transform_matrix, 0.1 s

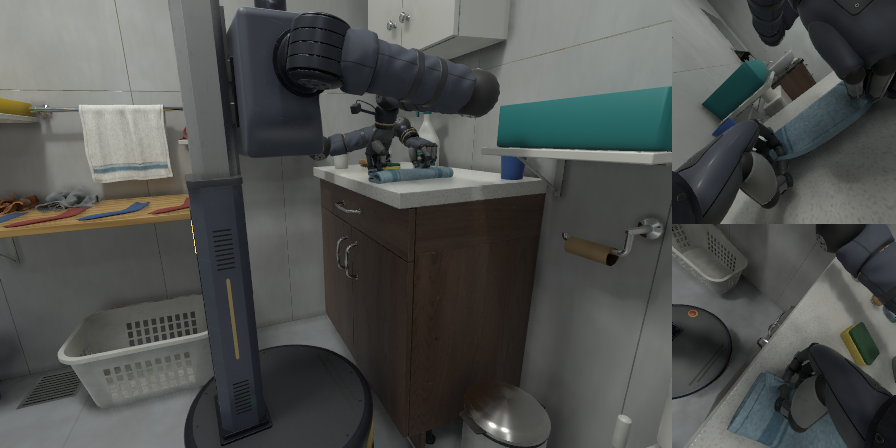R 372 63 882, -1 -38 -93, 3 93 -38, 0, tips 17 39 106, 19 55 107, 6 45 64, -10 43 57, -22 41 51. L 545 65 874, -1 -35 -94, 4 94 -35, 0, tips 17 -39 104, 19 -56 107, 6 -45 64, -10 -43 57, -22 -41 51. Base. Camera -173 -810 1000, 40 88 -26, 91 -42 -3
right matrix: -0.999 0.035 -0.013 0.372 0.037 0.926 -0.376 0.063 -0.001 -0.377 -0.926 0.882; gripper: 0.000; thumb: 0.017 0.039 0.106; index: 0.019 0.055 0.107; middle: 0.006 0.045 0.064; ring: -0.010 0.043 0.057; little: -0.022 0.041 0.051
left matrix: -0.999 0.038 -0.013 0.545 0.040 0.938 -0.346 0.065 -0.001 -0.346 -0.938 0.874; gripper: 0.000; thumb: 0.017 -0.039 0.104; index: 0.019 -0.056 0.107; middle: 0.006 -0.045 0.064; ring: -0.010 -0.043 0.057; little: -0.022 -0.041 0.051
base: 0.000 0.000 0.000

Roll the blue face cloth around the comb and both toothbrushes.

right gripper: 0.012; thumb: 0.017 0.026 0.107; index: 0.017 0.068 0.108; middle: 0.007 0.043 0.070; ring: -0.010 0.041 0.064; little: -0.021 0.039 0.057
left matrix: -0.999 0.038 -0.013 0.545 0.040 0.938 -0.345 0.065 -0.001 -0.346 -0.938 0.874; gripper: 0.012; thumb: 0.017 -0.027 0.107; index: 0.017 -0.067 0.108; middle: 0.006 -0.044 0.070; ring: -0.010 -0.040 0.064; little: -0.021 -0.040 0.058
